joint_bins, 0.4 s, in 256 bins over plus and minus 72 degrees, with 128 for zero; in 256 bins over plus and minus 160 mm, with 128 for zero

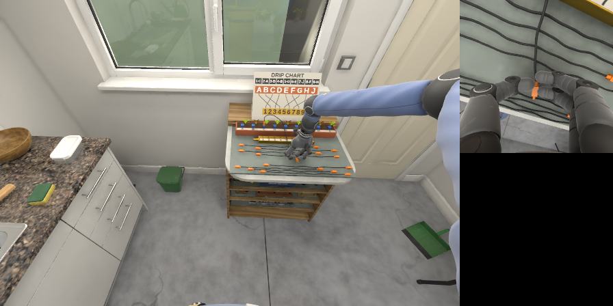R joints 89 34 -125 72 -53 9 -154, 891 -360 873, 3 2 -100, 27 -96 -1, 2, tips 0 -14 159, 15 7 159, -15 13 161. Torso joints 894. Base. Camera 139 -5 1710, 68 2 -73, 2 -100 0

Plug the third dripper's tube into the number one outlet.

126 126 128 126 127 129 128 0 128 130 127 128 127 128 128 128 128 128 128 128 128
